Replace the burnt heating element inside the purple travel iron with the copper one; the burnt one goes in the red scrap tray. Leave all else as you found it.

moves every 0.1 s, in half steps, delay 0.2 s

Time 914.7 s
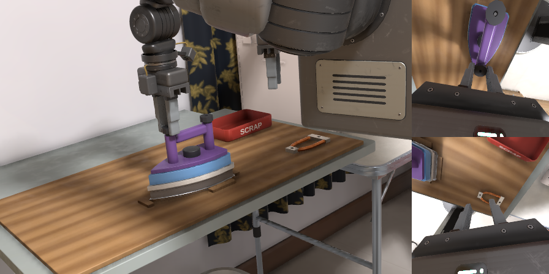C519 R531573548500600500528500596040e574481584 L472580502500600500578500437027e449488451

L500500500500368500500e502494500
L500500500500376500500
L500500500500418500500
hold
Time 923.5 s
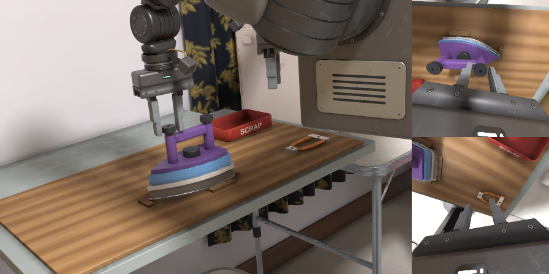C519 R531573548500600500528500596040e574481584 L472580503500600500403500474037e458473454

L500500500500630500500e500498500
L500500500500632500500e498502500
L500500500500630500500
L500500498500632500500e498502500
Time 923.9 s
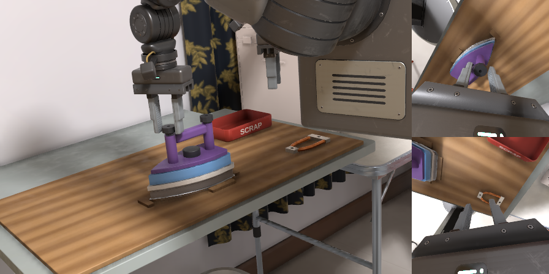C519 R531573548500600500528500596040e574481584 L472580503500600500419500559037e458473453

L500500498500632500500
L500500500500632500500
L500500500500624500500
L502498500500580500500
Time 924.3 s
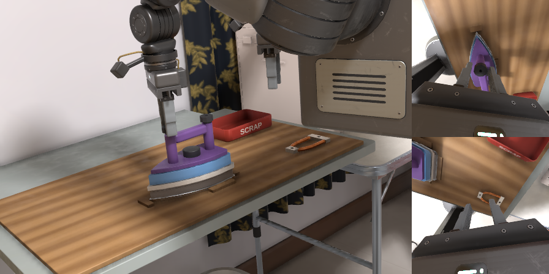C519 R531573548500600500528500596040e574481585 L472580502500600500495500600037e459472454

L500498500500536500500
L500500500
hold
hold
